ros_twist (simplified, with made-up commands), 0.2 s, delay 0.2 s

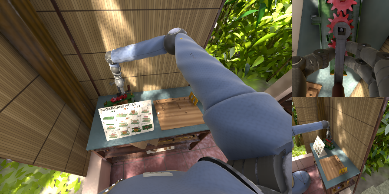R 862 53 216, 4 -1 -100, 97 26 3, 13, tips 0 -19 176, 15 17 178, -15 17 178. Base. Head -13 46. Camera 138 -21 867, 68 -15 -72, -22 -98 0

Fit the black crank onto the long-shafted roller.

twist: {linear: {x: 0.000, y: 0.001, z: -0.042}, angular: {x: 0.00, y: 0.01, z: 0.02}}
gripper: {position: 0.000}
thumb: {thumb_x: 0.000, thumb_y: 0.000, thumb_z: 0.000}
index: {index_x: 0.000, index_y: 0.000, index_z: 0.000}
middle: {middle_x: 0.000, middle_y: 0.000, middle_z: 0.000}
cmd_vel: {linear: {x: 0.000, y: 0.000}, angular: {z: 0.00}}
head: {pan: 0.00, tilt: 0.00}
